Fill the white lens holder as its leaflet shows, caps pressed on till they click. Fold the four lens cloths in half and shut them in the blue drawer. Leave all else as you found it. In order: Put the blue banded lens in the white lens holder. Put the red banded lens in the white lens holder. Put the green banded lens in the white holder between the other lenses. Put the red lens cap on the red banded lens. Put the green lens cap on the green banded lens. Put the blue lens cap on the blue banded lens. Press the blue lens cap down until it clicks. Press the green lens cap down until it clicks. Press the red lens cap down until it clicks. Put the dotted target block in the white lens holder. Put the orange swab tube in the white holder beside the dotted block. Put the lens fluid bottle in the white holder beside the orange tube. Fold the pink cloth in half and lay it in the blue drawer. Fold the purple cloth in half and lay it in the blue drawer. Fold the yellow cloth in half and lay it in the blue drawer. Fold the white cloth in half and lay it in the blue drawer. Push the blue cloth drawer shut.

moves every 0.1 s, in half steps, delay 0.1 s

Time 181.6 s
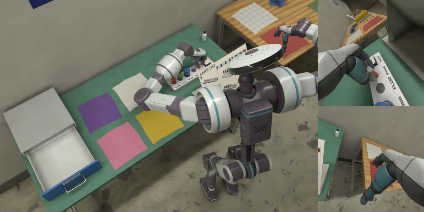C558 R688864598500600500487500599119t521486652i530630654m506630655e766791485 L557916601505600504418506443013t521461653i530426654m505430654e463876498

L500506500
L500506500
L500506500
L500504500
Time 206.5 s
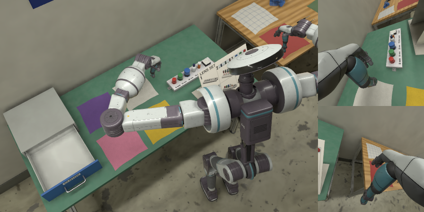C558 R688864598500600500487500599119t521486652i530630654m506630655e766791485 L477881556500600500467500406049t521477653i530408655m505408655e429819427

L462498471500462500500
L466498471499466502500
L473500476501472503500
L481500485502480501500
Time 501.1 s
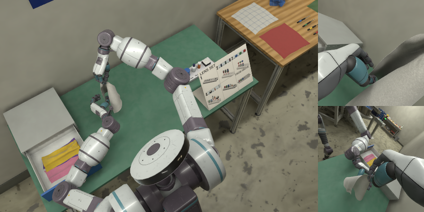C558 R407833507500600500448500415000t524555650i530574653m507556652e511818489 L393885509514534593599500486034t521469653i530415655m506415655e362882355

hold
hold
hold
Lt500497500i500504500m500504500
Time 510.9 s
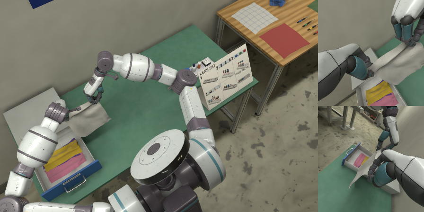C558 R398836474500600499419500442000t524555650i530574653m507556652e521825491 L359837447498600499548500412000t518451654i532438655m506438655e333808319

R445500464501502502500e457494491 L447496466493500508500
R444504463501502502500e451496491 L445498464493500508500
R444504466e450494489 L444498466493500508500
R444502466500502500500 L444498466493500508500
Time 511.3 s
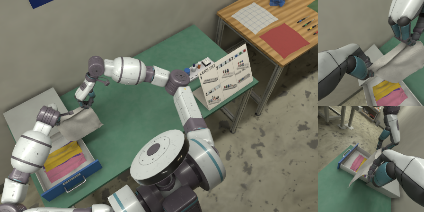C558 R387836467500600500418501443000t524555650i530574653m507556652e511823489 L348836440493600495548499412000t518451654i532438655m506438655e332807312

R444502466 L444498466495500509500e502492465
R444506466501502502500 L444502466496500508500
R441506465501502502500 L442500467495500507500
R441508465 L440504467495500507500
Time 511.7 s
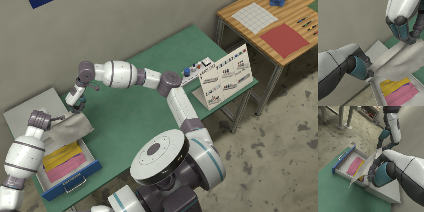C558 R375837460500600500417501444000t524555650i530574653m507556652e500822486 L336836432487599492548499412000t518451654i532438655m506438655e333807305

R440508467 L440506467497500505500
R440510467e448494477 L438510465497500505500
R440510467e447494476 L440512467497500505500
R442512467e450496476 L444512468497500505500
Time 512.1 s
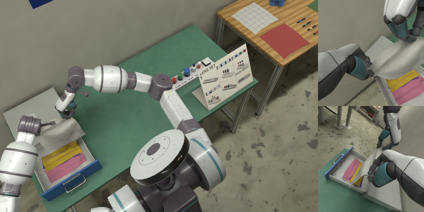C558 R362839452501600500417501444000t524555650i530574653m507556652e489821481 L323837425484598489548498412000t518451654i532438655m506438655e333808298

R446516469e454500475 L446516469497500505500
R450520471e457504476 L449520472497500505500
R453526474e463508476 L451526475
R457542476e467516478 L456542474
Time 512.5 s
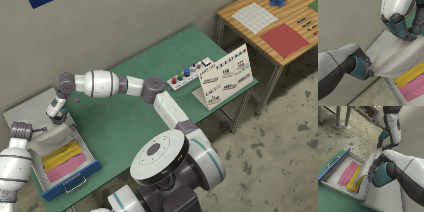C558 R351842446501600500417501444000t524555650i530574653m507556652e478821476 L312841419480597487547497412000t518451654i532438655m506438655e334810291

R460548479 L457550476
R469556481 L469558481
R482560487 L480560488
R492558496 L491556495
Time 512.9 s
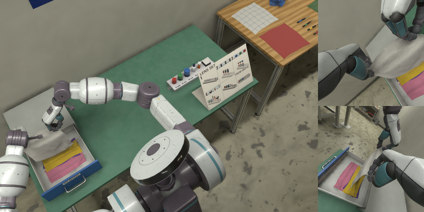C558 R344853441501600500417501444000t524555650i530574653m507556652e472825471 L304852414480597486548497412000t518451654i532438655m506438655e335813286

R497550500 L496550498
R500538500 L500538500e501502494
R500522500e505508503 L500526500
R502512499
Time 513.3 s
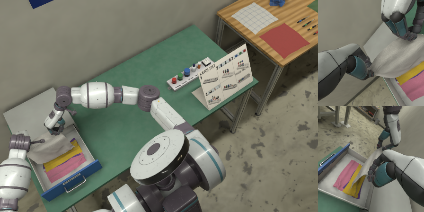C558 R343863441500600500417500444000t524555650i530574653m507556652e472831471 L303861414480597486548497412000t518451654i532438655m506438655e335815284

R500500500
hold
L500502500
hold
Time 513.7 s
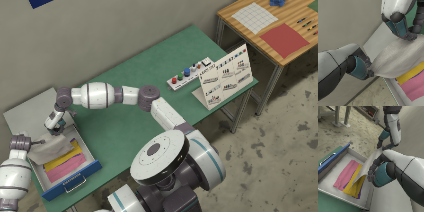C558 R343863441500600501417500444000t524555650i530574653m507556652e472831471 L303862414480597486548497412000t518451654i532438655m506438655e336815284

hold
hold
L500500500
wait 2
R500504500 L500504500
R500508500 L500508500
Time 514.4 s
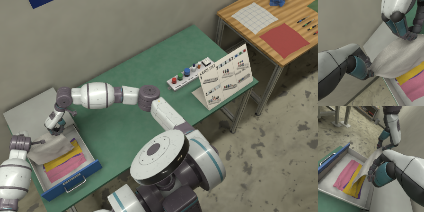C558 R343863441500600501417500444000t524555650i530574653m507556652e472831471 L303862414480597486548497412000t518451654i532438655m506438655e336815284

R502516499 L502516496
R502522499 L502522493
R503528497 L505528491500498500500
R502528496498500501500 L507528489
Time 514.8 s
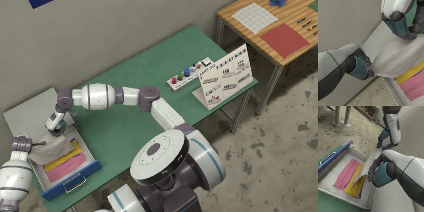C558 R343867441500600501417500444000t524555650i530574653m507556652e472833471 L303866413480597486548497412000t518451654i532438655m506438655e336816283

R505528491 L509528485
R510526484 L512524483
R515522480 L514522479
R515516477 L515518477
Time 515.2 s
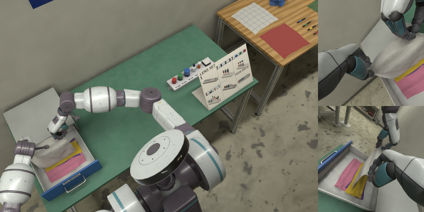C558 R344873439500600500417500444000t524555650i530574653m507556652e474837471 L306871410480597486548497413000t518451654i532438655m506438655e337817280

R517514476e513504507 L517516476
R518514475 L518514475
R518514475 L517512473
R517516473 L518514475
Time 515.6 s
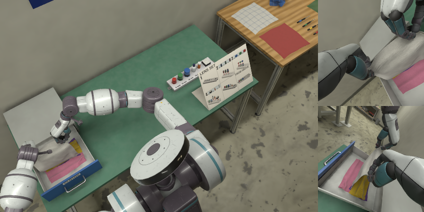C558 R348876434500600500417500444000t524555650i530574653m507556652e477839472 L309875405480597486548498413000t518451654i532438655m506438655e338817275

R517514476 L515516475
R515516477 L515518477
R515520480 L515518480
R513522482 L513522482
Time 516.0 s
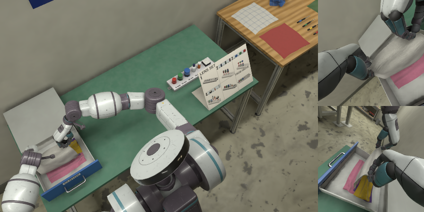C558 R351879428499600500417500444000t524555650i530574653m507556652e479842473 L313878400480597486548498412000t518451654i532438655m506438655e340818270

R513524482 L512526480
R512524480 L513526482
R512524483 L510524484
R510520487 L507522487
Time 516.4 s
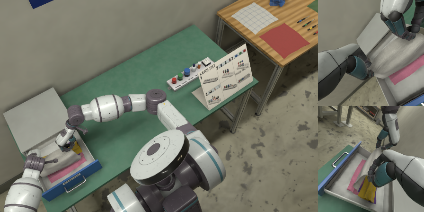C558 R354884425500600500417500444000t524555650i530574653m507556652e481845473 L315883396480597486548497413000t518451654i532438655m506438655e341818266

R508516491 L505516491
R503510495 L503510495
hold
R500502500 L502502499
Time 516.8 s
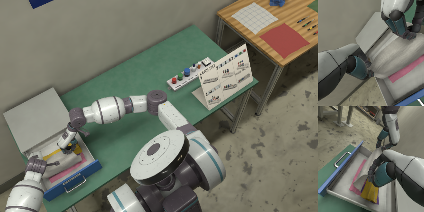C558 R355887423500600500417500444000t524555650i530574653m507556652e482847473 L316886394480597486548497413000t518451654i532438655m506438655e342819264

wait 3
R502502499 L500502500
R502504496 L502506499
R507510492 L505512493
R508514488e504500502 L507516489
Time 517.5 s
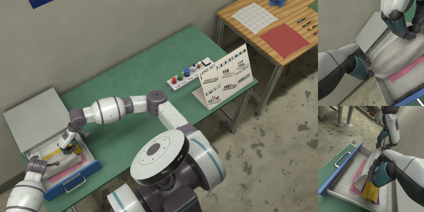C558 R355888423500600500417500444000t524555650i530574653m507556652e483847473 L317887394480597486548497413000t518451654i532438655m506438655e342819264

R511520486 L508520488
R510520484 L508524488
R512524483 L508526488
R512522483 L508526488
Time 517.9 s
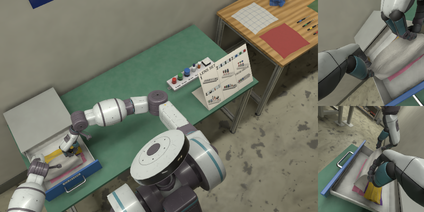C558 R358891420500600500417500444000t524555650i530574653m507556652e484849474 L318891392480597486548497413000t518451654i532438655m506438655e343819262

R513524484 L508526488497500500500
R512524483499500498500 L507528489496500498500
R513522482 L508526491496500498500
R512522480 L507528489495500497500
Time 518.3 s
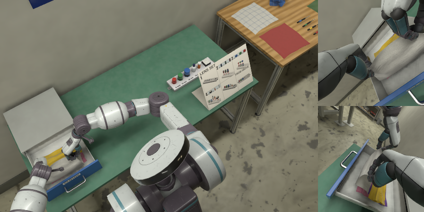C558 R360896416500600500417500445000t524555650i530574653m507556652e485852473 L320896389481597485548496413000t518451654i532438655m506438655e344820261

R513524482 L507528492495500497500
R512526483 L503528495493500495500
R508526488 L498526501491500495500
R503526495 L495526507489500493500
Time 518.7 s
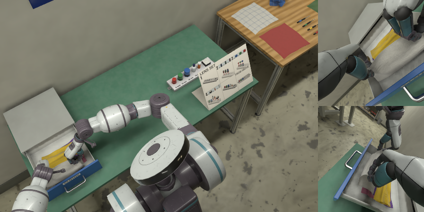C558 R363901412500600500417500444000t524555650i530574653m507556652e487855473 L321902387483597481548491413000t518451654i532438655m506438655e343821262

R500528500 L493528511487500490500
R498530504e500508497 L490528513487500490500e484504541
R497530505 L489526514488500492500
R495528509 L487522516488500492500
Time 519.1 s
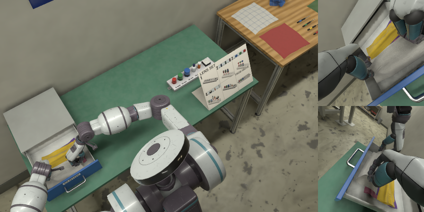C558 R363907412500600499417500445000t524555650i530574653m507556652e488858472 L320908389489596473547481414000t518450654i532438655m506437655e340822269

R493526511 L488522517490500490500
R490520516 L486518521492500491500
R488516517 L488514520494500492500
R488514517 L488510517495498494500
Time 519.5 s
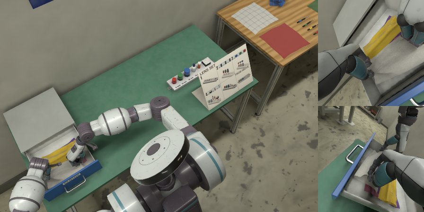C558 R361912414500600499417500444000t524555650i530574653m507556652e487860471 L318912392496594466546471416000t518450654i532438655m506437655e338824278

R492508512 L490508513496500495500
R493504508 L492504509
R497502505
hold
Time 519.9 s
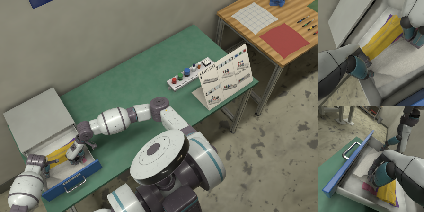C558 R359914417500600499417500444000t524555650i530574653m507556652e486861470 L316914395499593463545467417000t518450654i532438655m506437655e336825283

hold
hold
L500502500
hold
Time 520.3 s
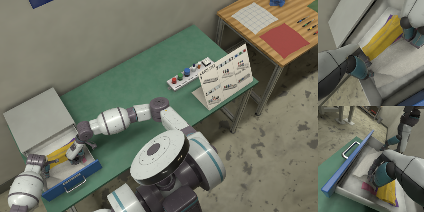C558 R359914417500600499417500444000t524555650i530574653m507556652e486861470 L316914395499593463545467417000t518450654i532438655m506437655e336825283

hold
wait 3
R498502501 L497502503499498498500
R497504505 L495504507496498495500
R493506508503500500500 L492508512495498494500
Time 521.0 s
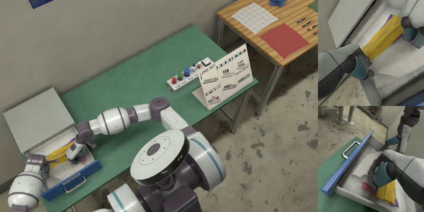C558 R359914417500600499417500444000t524555650i530574653m507556652e486861470 L316914395500593463545467417000t518450654i532438655m506437655e336825283

R492508512 L490512516494500492500
R492510512 L488514520492500491500
R493512513 L488514520492498491500
R492512512 L489516519492498491500
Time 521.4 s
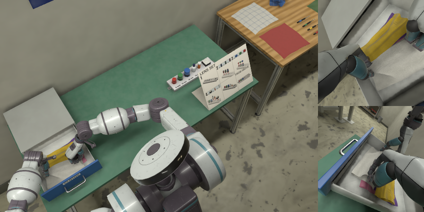C558 R357916420500600501417501444000t524555650i530574653m507556652e486861470 L314917398506591458543460419000t518450653i532438655m506437655e335827289

R492512512 L490516516491498492500
R493510508 L493512513493500495500
R497506505 L495508509497500497500
L498504504499500498500
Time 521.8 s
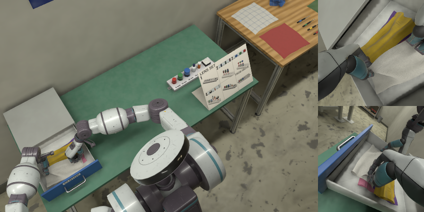C558 R356919422500600501417500444000t524555650i530574653m507556652e485862469 L312919401511588454542454422000t518450653i532438655m506437655e334829297

L500500500
hold
hold
hold
hold
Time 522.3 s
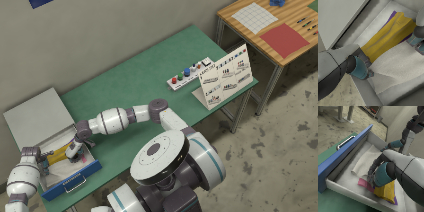C558 R356919422500600501417500445000t524555650i530574653m507556652e485862469 L312920402511588453542453422000t518450653i532438655m506437656e334829298

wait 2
Rt499504498i500495499m500501500 Lt505481493i497512495m500507496
Rt498494501i500501500m499511502 Lt504494497i498500499m500497498
Rt498482503i500507501m499518502 Lt503509500i499486501m500488500
Rt498478504i500510502m499521503 Lt504516500i500481500m500484499
Rm500513500 Lt504518501i500482501m500484500
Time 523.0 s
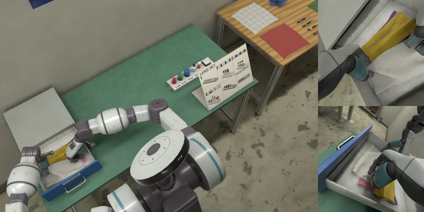C558 R356919422500600501417500445007t522545652i530577653m506568653e485862469 L312920402511588453542453422002t520453653i530431655m506430655e334829298

Rm500512501 Lt501511500i500490499
Ri500501500 Lt500503500m500496500
Li500500499
hold
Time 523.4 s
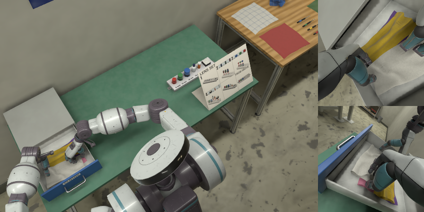C558 R356919422500600501417500445030t522533654i530583655m506583655e485862469 L312920402511588453542453422029t522467653i530418654m506417654e334829298

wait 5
R498494501 L497496503
R498488501 L493488508
R498474501e498482507 L492476512e498486510
R498464501e498478510 L491464515503500500500
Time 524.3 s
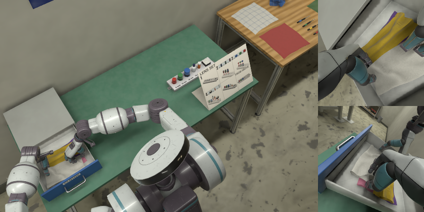C558 R356917422500600501417500445031t522533654i530583655m506583655e485862469 L311919402511588453542453422028t522466653i530418654m506417654e334829298

R498452501e498476510 L495450509507500502500
R502450499e498476510 L498442501511498501500
R500444497e498472510 L499436496517496502500
R502446496e498474510 L501438494517496502500
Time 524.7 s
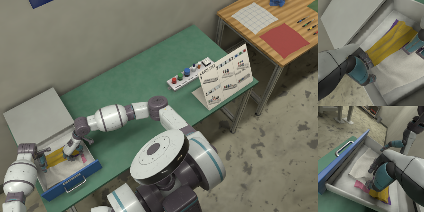C558 R356909423500600501417500445031t522533654i530583655m506583655e484857471 L310909405511590458543457420028t522466653i530418654m506417654e334825296

R505448496497506500500e502474512 L502440493515498503500
R507452499497512500500 L504444492515498503500
R513452503500518500500 L507448487517498502500
R520452499500518500500 L512450477517498502500
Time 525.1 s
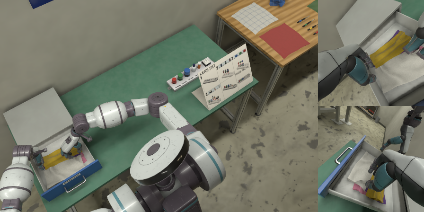C558 R356898422500600500415500448031t522533654i530583655m506584655e485851473 L310897404509595469545468417028t522466653i530418654m506417654e335822287

R526454497500518500500 L518452468515498503500
R530454499500518500500 L521452462515500503500
R535456502500520500500 L524454457515500503500
R540458501500518500500 L526458453515498503500
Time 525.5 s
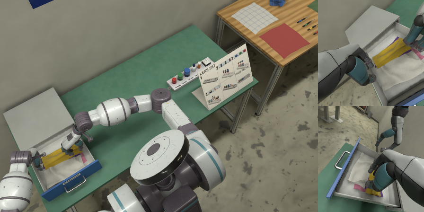C558 R361888422500600500408500460031t522533654i530583655m506584655e489847477 L313887398507598480546479414028t522466653i530418654m506417654e339819274

R540464501499516498500 L528464452514498501500
R537468501499514498500e527478517 L526470456511500501500
R527478501502510499500 L518480468508500501500
R517488502502506499500 L511488481
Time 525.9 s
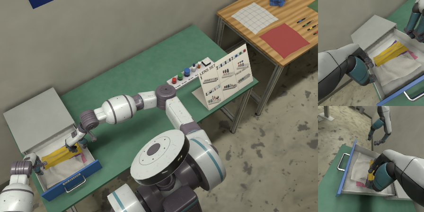C558 R370880422500600499404499472031t522533654i530583655m506584655e496843481 L319879389505599490547489413028t522466653i530418654m506417654e345816258

R507498502 L504496492502500499500
hold
hold
hold
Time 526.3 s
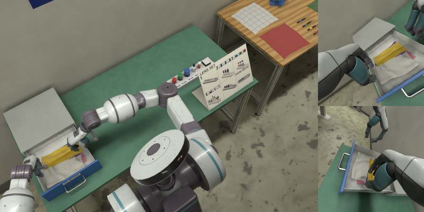C558 R372879422500600500403500474031t522533654i530583655m506584655e497842482 L320877387505600493547491412028t522466653i530418654m506417654e347816254

R492500499498500501500
R484504500
R470514501497500505500
R457522504495500507500
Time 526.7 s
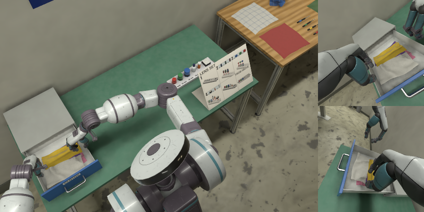C558 R370879422499600499403499474031t522533654i530583655m506584655e496842481 L321877387505600493547491412028t522466653i530418654m506417654e347816254

R447530504493500508500
R446532503493500511500
R452538501493502511500
R456542500494500512500
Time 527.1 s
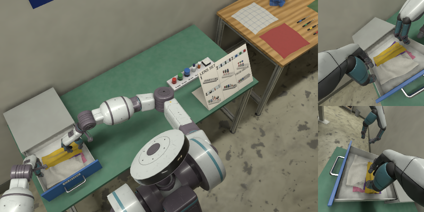C558 R360884423494600495404493474031t522533654i530583655m506584655e492848478 L320877387505600492547491412028t522466653i530418654m506417654e347816254

R465544498494500512500 L500500500
R472548497495500509500e499536486
R478552495495500507500e496530485
R481556492498500504500
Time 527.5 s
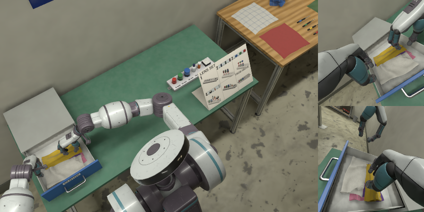C558 R352893422488599490404486475031t522533654i530583655m506584655e490856474 L320877387505600493547491412028t522466653i530418654m506417654e347816254

R484562493
R488564494
R495558497
R497548497
